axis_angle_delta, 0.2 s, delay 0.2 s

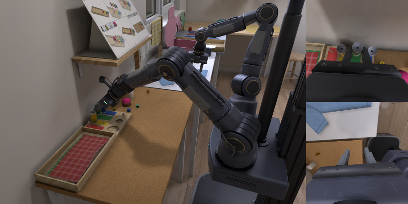R 344 -323 892, 9 0 -100, -99 -9 -9, 46. L 719 125 830, 73 6 -68, 8 -100 -1, 28. Base. Camera 104 907 1405, 33 -80 -50, -93 -37 -1

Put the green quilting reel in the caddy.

left position: 0.0 0.0 -1.1; gripper: 2.4
base: 0.0 0.0 0.0
